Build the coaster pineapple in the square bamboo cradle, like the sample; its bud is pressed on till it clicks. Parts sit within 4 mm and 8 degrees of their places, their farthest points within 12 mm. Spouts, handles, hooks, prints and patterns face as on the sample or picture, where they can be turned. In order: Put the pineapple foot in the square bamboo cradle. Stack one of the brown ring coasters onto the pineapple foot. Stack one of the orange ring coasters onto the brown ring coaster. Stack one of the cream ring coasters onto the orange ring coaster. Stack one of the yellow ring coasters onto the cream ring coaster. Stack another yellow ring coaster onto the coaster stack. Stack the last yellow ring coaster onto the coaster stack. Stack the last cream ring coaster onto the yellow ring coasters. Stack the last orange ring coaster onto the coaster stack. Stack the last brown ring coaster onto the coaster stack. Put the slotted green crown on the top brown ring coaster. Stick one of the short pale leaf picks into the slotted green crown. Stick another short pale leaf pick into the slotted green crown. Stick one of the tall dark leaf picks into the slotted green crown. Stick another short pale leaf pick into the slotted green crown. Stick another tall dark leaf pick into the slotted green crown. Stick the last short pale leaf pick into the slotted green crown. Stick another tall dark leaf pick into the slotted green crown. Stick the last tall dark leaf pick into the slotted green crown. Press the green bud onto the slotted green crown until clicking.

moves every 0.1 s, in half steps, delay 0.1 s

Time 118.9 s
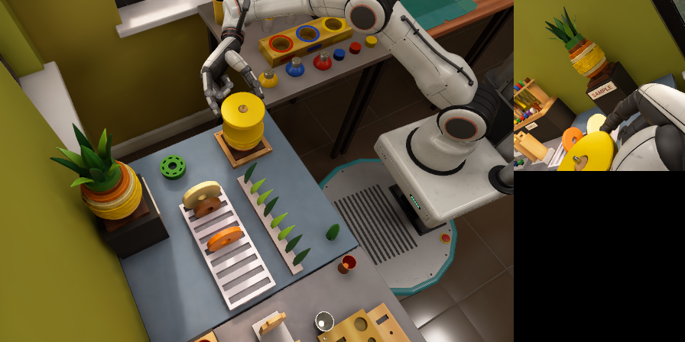C561 R495707413548529417413503451071t521504677i521628678m509564589r486561579l469559572e571644434

R504558499
R504546499
R502532500
R502522498
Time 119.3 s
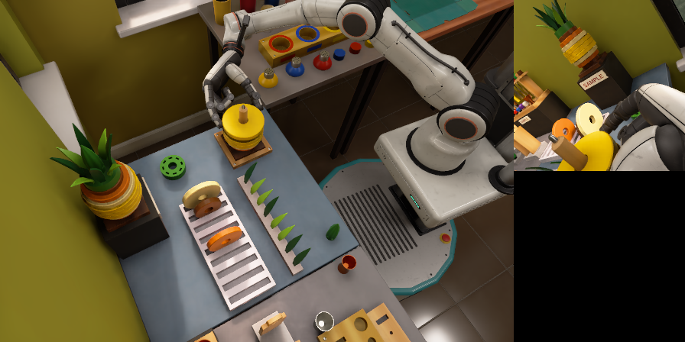C561 R496719412548528417413503451071t521504677i521628678m509564589r486561579l469559572e568651436

R502510498
hold
hold
Rt501519500i501481500
R502500500t499500500i500499500
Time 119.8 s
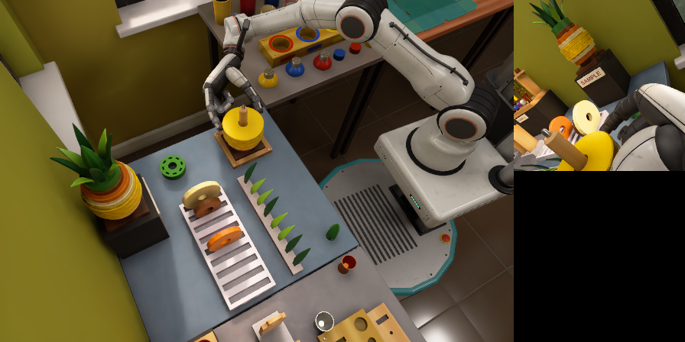C561 R496721412548529417413503451071t521504677i521629678m509564589r486560579l469559572e568652437

Rt500499500i500501500
Rt500499500i500501500
Rt500499500i500502500
Rt500498500i500502500
R499488504t500494500i500506500m500499506r500500504l501498504
R497476508t500499500i500501500m500499508r500498505
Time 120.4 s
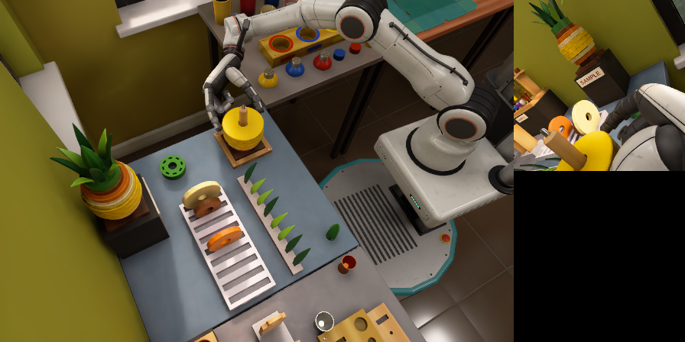C561 R495721413548529417413503451076t521501677i521632678m509564589r486561579l469559572e568652437

R497464510506500503500m500500508r500496506l501498508
R497456508513500506500i500498500m500500508r500498508l501498506
R500446502523500511500m500499507l500500504
R503444492530498514500m500499505r500501505l500500502
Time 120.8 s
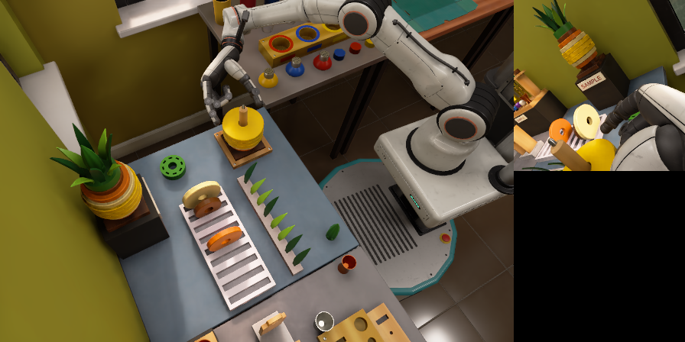C561 R494714415547536419413504451077t521500677i521633678m509563601r486557589l470556581e571645435

R504444482534498514500t500499500r500500503l500500503
R506452472534498515500m500500501r500500503
R507456459534498515500l501500502
R509462447534496515500
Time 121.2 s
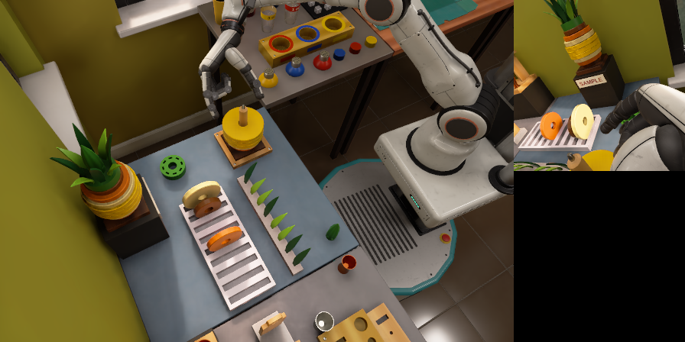C561 R494705412543556430413507452077t521499677i521633678m509562605r486557593l469556584e577631428

R511468433534496515500
R512474421534496515500
R512484409534496515500
R510492403534496515500
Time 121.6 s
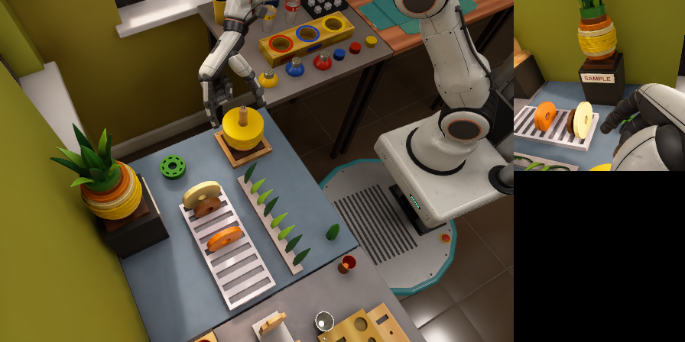C561 R496700399538576448413510451078t521499677i521633678m509562605r486558594l470556585e588615414

R502496404534496515500
R491500410534496516500
R480506419534496516500
R473508424534496514500
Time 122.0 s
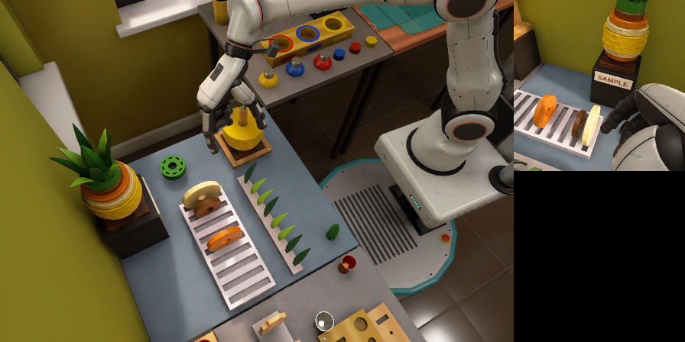C561 R495700380531591471414514452078t521499677i521633678m509562605r486558594l470556585e598607401

R466512431532494514500
R458514434532494516500
R451518439534494516500
R447520443534494516500
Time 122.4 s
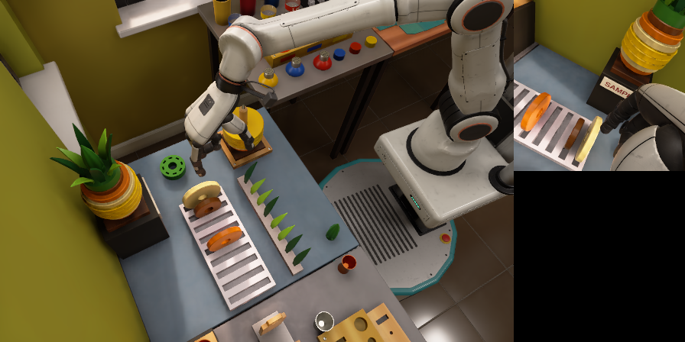C561 R487704366522597496414517452078t521499677i521633678m509562605r486558594l470556585e598606392

R446520451530494516500
R451518459527494513500
R463514473519496510500
R478510485511498507500
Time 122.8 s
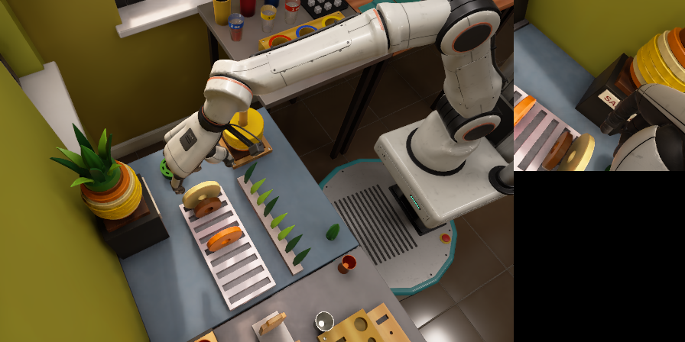C561 R475708357512597520414520452078t521499677i521633678m509562605r486558594l470556585e591611384

R492504497505498505500
hold
hold
R500498502
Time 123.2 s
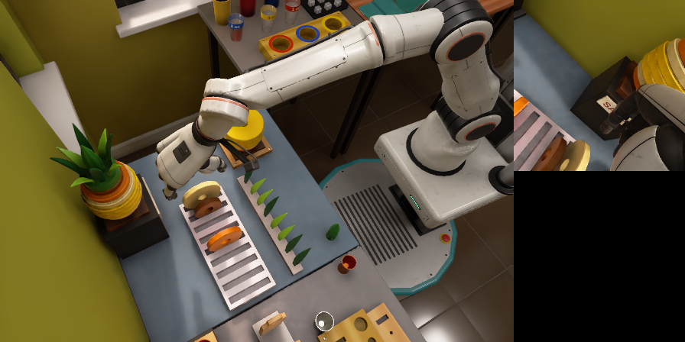C561 R471709355508596525414520452078t521499677i521633678m509562605r486558594l470556585e589612382

hold
hold
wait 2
R501498504
R501500506
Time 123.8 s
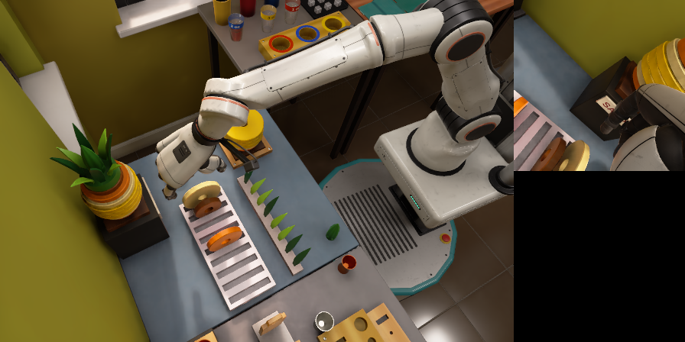C561 R471709355508596525414520452078t521499677i521633678m509562605r486558594l470556585e589612382

hold
hold
hold
R502506500504500501500
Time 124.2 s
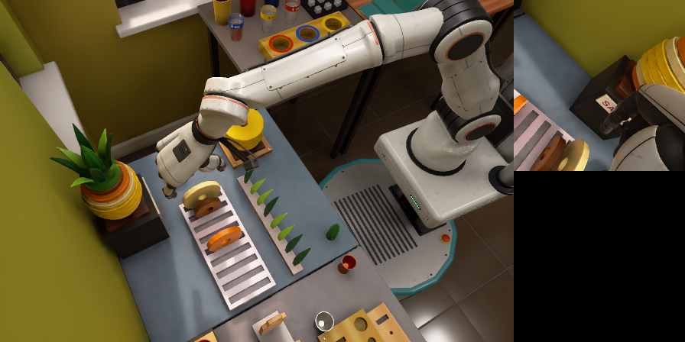C561 R471709355508596525414520452078t521499677i521633678m509562605r486558594l470556585e589612382

R504516499508500503500
R504534497513498508500
R504548497517496510500
R505554495513496508500
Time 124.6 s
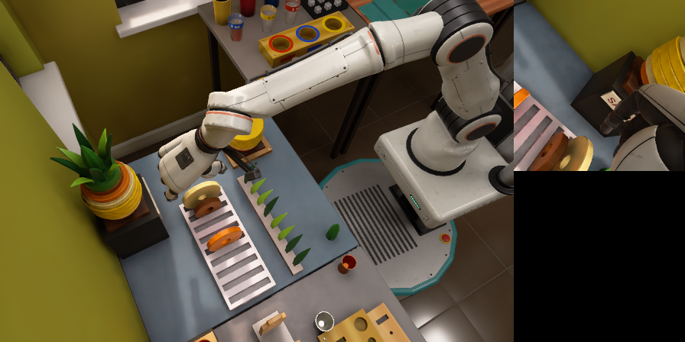C561 R471714355505595532414520453078t521499677i521633678m509562605r486558594l470556585e589613380

R504548499507498505500
R504538501
R502528500t500501500i500498500
R502518500t500507500i500493500
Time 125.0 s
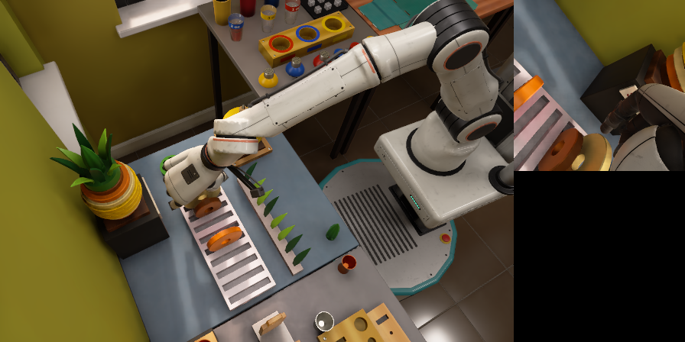C561 R471725355502593537414520453077t521499677i521633678m509562605r486558594l470556585e587615378

R502508502t500510500i500489500
R502502502t500510500
Rt500498500i500501500
Rt501510500i501489500m500500499r500500498l500500498
Rt502525499i502474499m500500495r500500496l500500496
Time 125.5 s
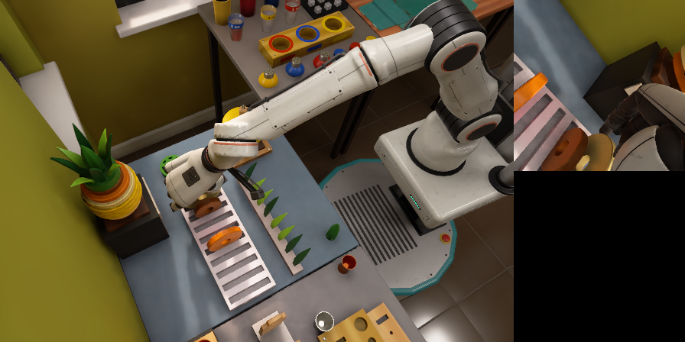C561 R471726355502593537414520453066t521506677i521625678m509562605r486558594l470556584e586615378

Rt502537497i503463496r500500496l501501496
Rm500500495r500500496l501501496
Rt502537497i503463496m500500496r500500496l501501497
Rt501534497i502465497m500500496r500500496l501501497
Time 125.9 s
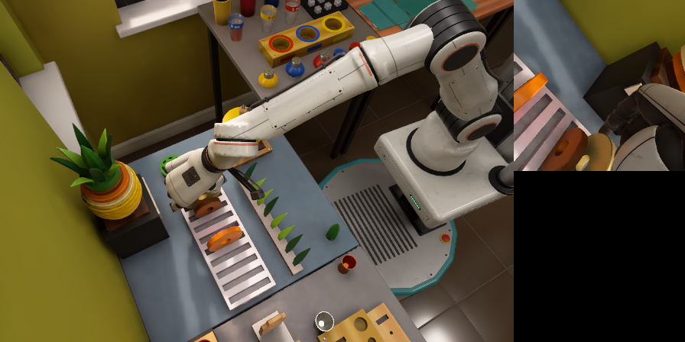C561 R471726355502593537414520453064t521508677i522623678m509562598r486557588l470557579e586615378

R502498500t501532497i502468497m500500496r500501496l500501497
R502488500m500500496r500501496l500501497
R502472502t502530498i502469498m500500496r499501496l500501497
R501450506496500499500t502529498i502471498m500501496r499501496l500501497
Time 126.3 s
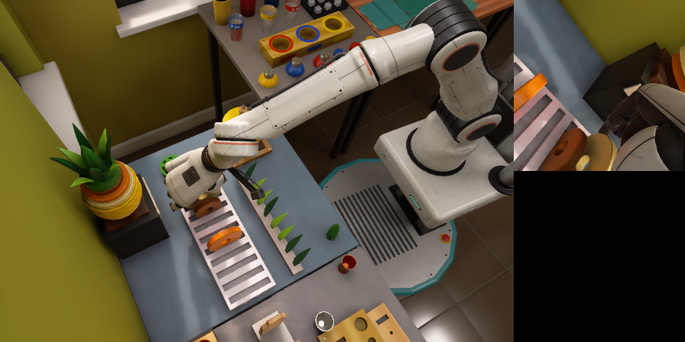C561 R472725355502593537414520453064t521508677i521624678m509562593r486558583l470558575e587615378

R502432512490502497500t502527498i502472498m500501497
R503414527483504492500i502473498m500501498r500502498
R505406541473506489500t501526499m500501499l500500499
R509404554468506486500t501525499i502474499r500502499
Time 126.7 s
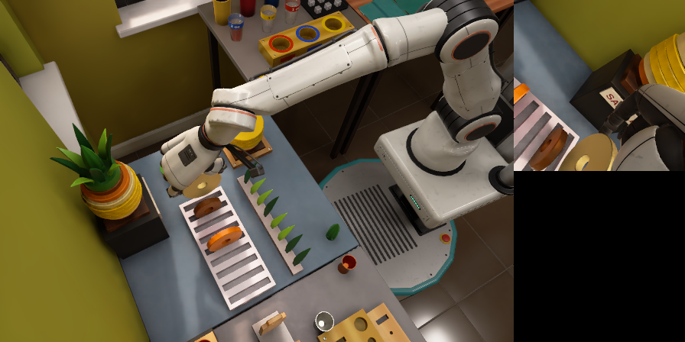C561 R472710358506596528414519453065t522508677i521624678m509564589r486560580l469559573e590611381

R515412558464506485500t501524499i502475499
R520426565464506483500t500524499i501476499
R525440570464506483500
R529454574466506484500
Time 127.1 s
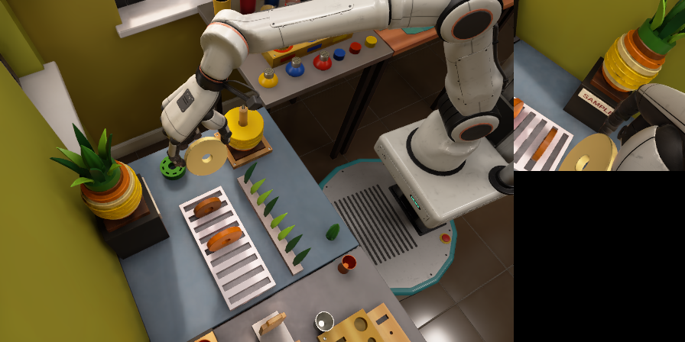C561 R476693370516599503414515452065t521508677i521624678m509564589r486561579l469559572e594608391

R534468579466506484500
R542486584464506483500
R545500588464504483500
R543506586466504484500
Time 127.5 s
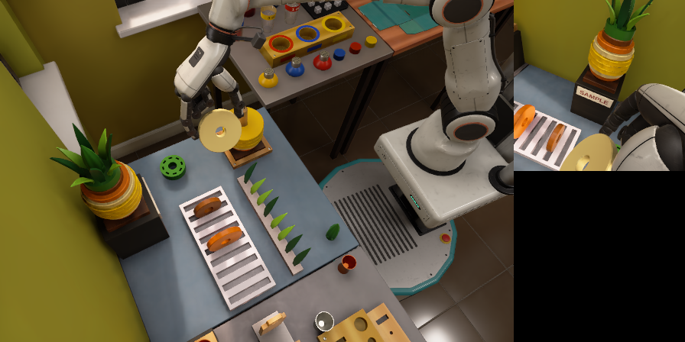C561 R485688385526594476413512452065t521508677i521624678m509564589r486561579l469559572e595608400

R538510580466504484500
R534512569464502483500
R529512560464502483500
R522512551466502484500
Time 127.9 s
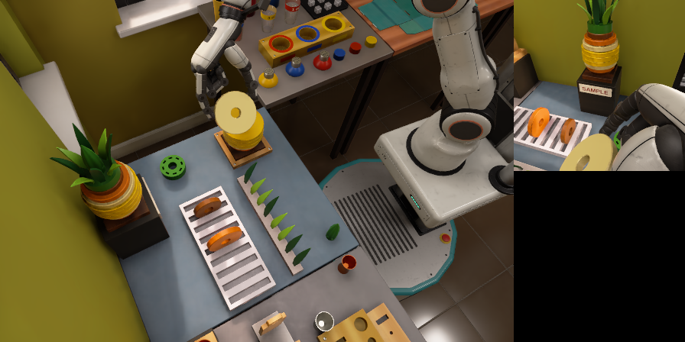C561 R493689400534581452413508451065t521508677i521624678m509564589r486561579l469559572e592612411

R516510544466502484500
R513510538464502483500
R510508532464502483500
R505508525466500484500
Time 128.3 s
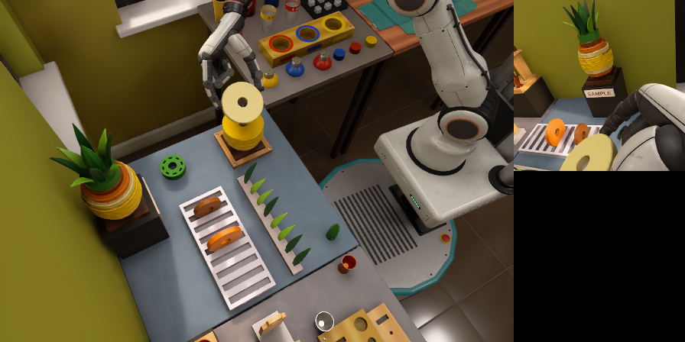C561 R496690408541562433413505452065t521508677i521624678m509564589r486561579l469559572e585620421

R502508518466500486500
R500508514468500486500
R501506510471500488500
R499504506479500491500
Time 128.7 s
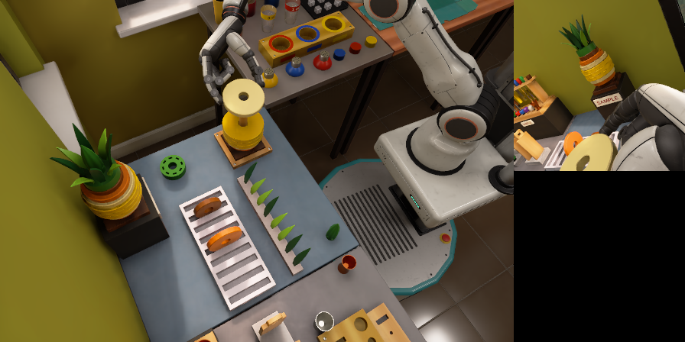C561 R496691411546539420413502451065t521508677i521624678m509564589r486561579l469559572e578631429

R501500504487500494500
hold
hold
R502498498
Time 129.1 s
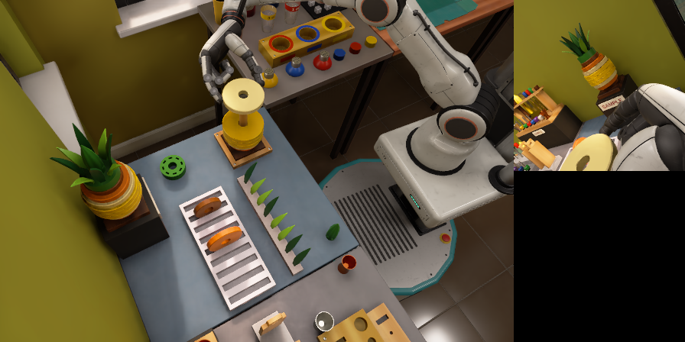C561 R496691412547531417413501451065t521508677i521624678m509564589r486561579l469559572e575636432

hold
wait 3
R503498494
hold
hold
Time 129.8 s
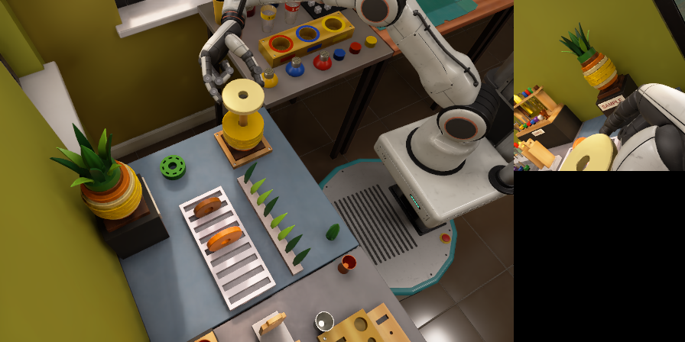C561 R496691411547531417413501451065t521508677i521624678m509564589r486561579l469559572e575636432

hold
R504508501
R504520499498500498500
R504528499
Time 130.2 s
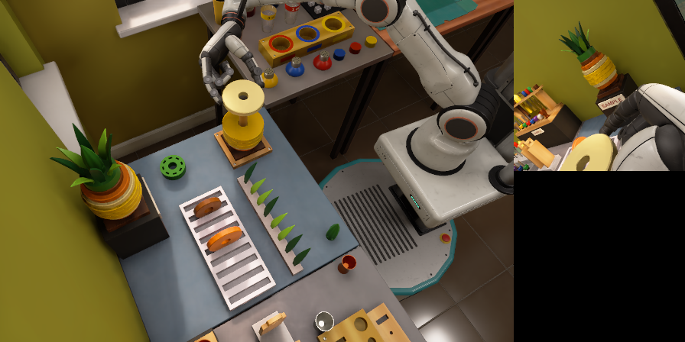C561 R496692412547531417413501451065t521508677i521624678m509564589r486561579l469559572e575636432

R502532498
R502532500
R502530500
R502526498500500500500
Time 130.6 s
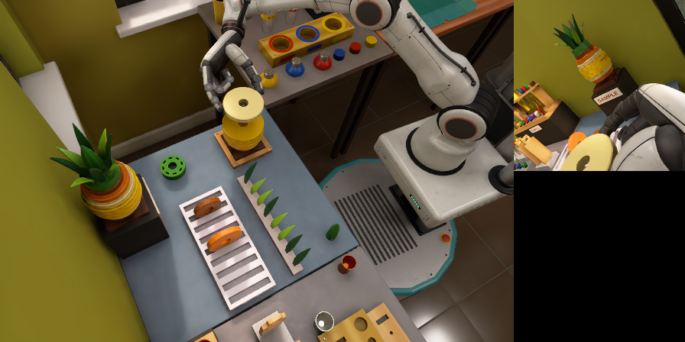C561 R496700412547529417413502451065t521508677i521624678m509564589r486561579l469559572e573640433

R502528498
R502542498
R502550500
R504548499
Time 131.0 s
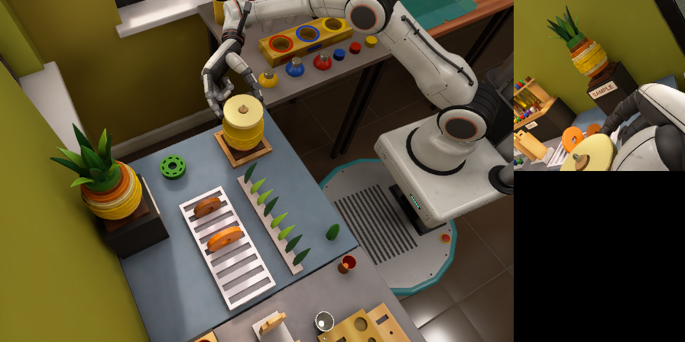C561 R496708412548529417413502451065t521508677i521624678m509564589r486561579l469559572e571643434

R502538498
R502528498
R502518498
R504508499
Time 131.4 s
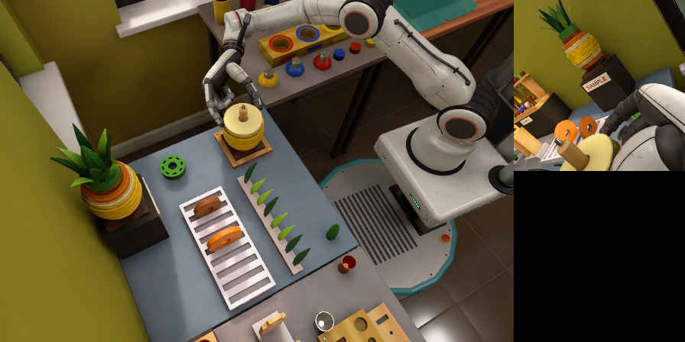C561 R496716411548529417413502451065t521508677i521624678m509564589r486561579l469559572e569648435

hold
R502498500
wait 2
Rt501518500i502482500
R502500498t500506500i501494500
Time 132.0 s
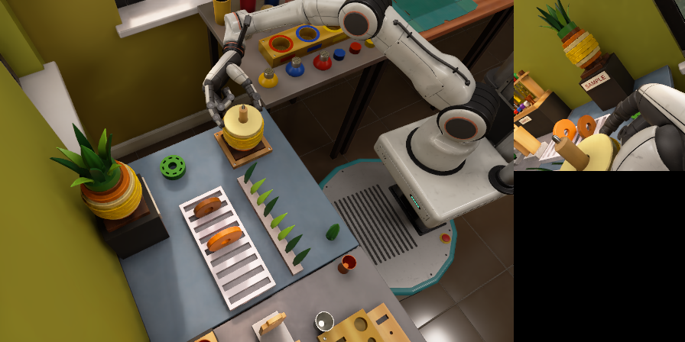C561 R496717411548529417413502451065t521508677i521624678m509564589r486561579l469559572e569649436

Rt500499500i500501500
Rt500499500i499501500
Rt500499500i499501500
R502498500t500498500i500502500
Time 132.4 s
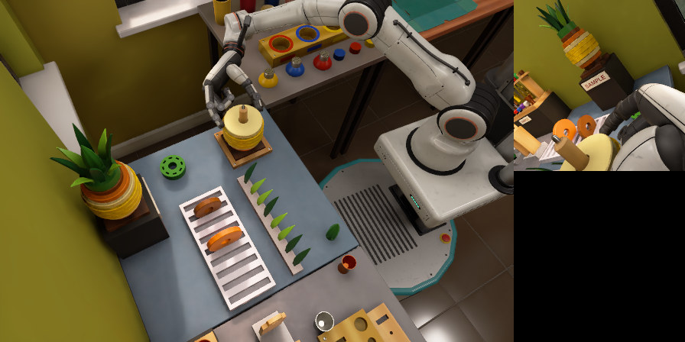C561 R496717411548529417413502451068t521505677i521626678m509564589r486561579l469559572e569649436

R501488504t500495500i500505500m500499502r500499502l500499502
R499476508t500498500i500503500m500498506
R500460502506500503500t500501500i500501500m500499508r500499502l500499502
R501446492513500506500i500499500m500500509r500498509l501498508
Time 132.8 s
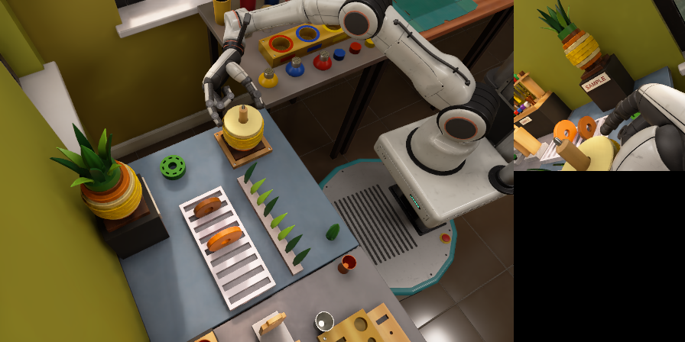C561 R495714413548530417413502451073t521502677i521630678m509562594r486560581l468558574e570647435

R508434473523500511500i500499500m500500508
R512430457531500512500m500499506l501500503
R513436445533498512500m500499504r500500503l501500502
R514446439534498515500r500500503l501500502
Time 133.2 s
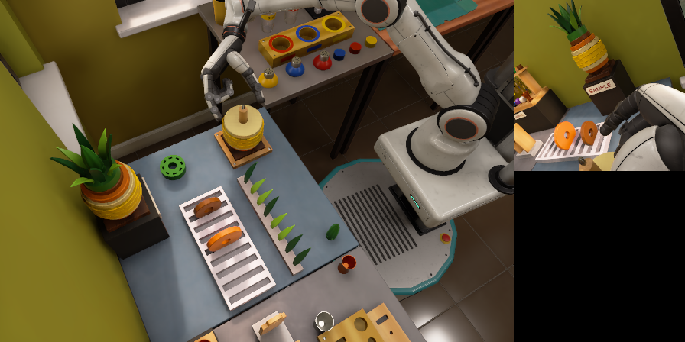C561 R496703408545545423413504451070t521504677i521629678m509562603r486558590l469557581e576633429

R515462431534498515500
R514472425534496515500r500499502l500500502
R512486419534496514500l500499502
R513496413534498514500
